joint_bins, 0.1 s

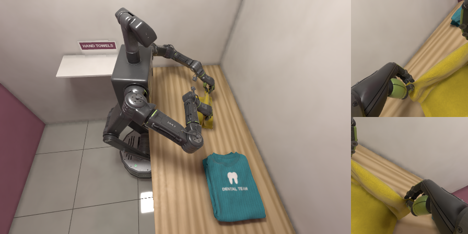R joints 70 27 -94 118 22 -93 100, 459 -48 120, 16 1 -99, 98 -12 16, 0, tips 15 47 121, 24 59 126, 4 59 126, -13 52 122, -28 53 109. L joints 37 49 -48 115 34 -60 38, 506 176 119, 15 -8 -98, -94 29 -17, 0, tips 16 -43 123, 22 -58 126, 5 -56 126, -13 -50 121, -27 -51 110. Torso joints 462. Base. Camera 182 -688 1020, 7 56 -82, 100 -1 7

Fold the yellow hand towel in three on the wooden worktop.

126 127 127 131 126 125 130 0 128 128 128 128 128 128 128 128 128 128 128 128 128 128 128 124 131 128 132 125 130 129 0 128 128 128 128 128 128 128 128 128 128 128 128 128 128 128 128 128 128 128
